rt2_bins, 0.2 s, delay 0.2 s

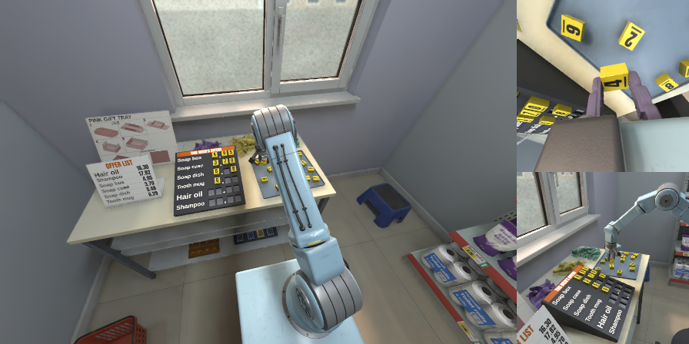R 682 13 107, 13 0 -99, -51 -86 -7, 32. Camera 18 168 732, 67 -14 -73, -21 -98 0

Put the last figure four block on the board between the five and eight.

0 127 149 131 132 125 98 250
